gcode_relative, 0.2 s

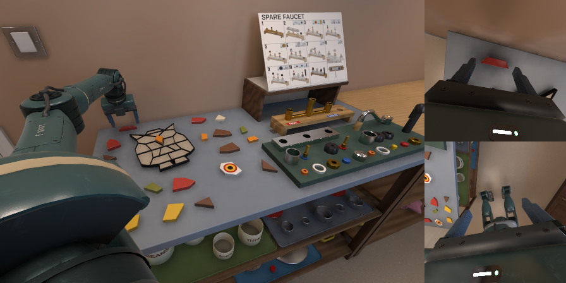R 349 -46 352, 0 0 -100, 0 -100 0, 110. L 343 820 43, 14 28 -95, 91 -42 1, 82. Base. Head 45 34. Camera 92 62 435, 58 58 -57, 71 -71 0

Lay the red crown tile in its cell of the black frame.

T2 G91 G1 X-0.5 Y0.8 Z-1.0
